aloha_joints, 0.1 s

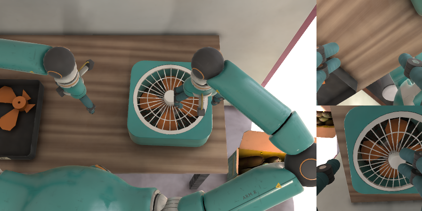R joints -33 125 84 116 -62 95 139, 388 -271 231, 0 -1 -100, -10 99 -1, 79, tips 0 -49 145, 12 48 146, -12 48 146. L joints 120 56 -62 123 -71 98 -30, 371 71 189, -1 0 -100, -59 -80 0, 80, tips 0 49 146, 12 -48 146, -12 -48 147. Torso joints 379. Base. Camera 22 -200 1156, 35 4 -94, 12 -99 0
[2.089, 0.976, -1.080, 2.143, -1.240, 1.716, -0.526, 0.63, 0.000, 0.049, 0.146, 0.012, -0.048, 0.146, -0.012, -0.048, 0.147, -0.573, 2.175, 1.463, 2.026, -1.081, 1.657, 2.434, 0.63, 0.000, -0.049, 0.145, 0.012, 0.048, 0.146, -0.012, 0.048, 0.146, 0.379, 0.000, 0.000, 0.000]

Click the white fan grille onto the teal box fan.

done
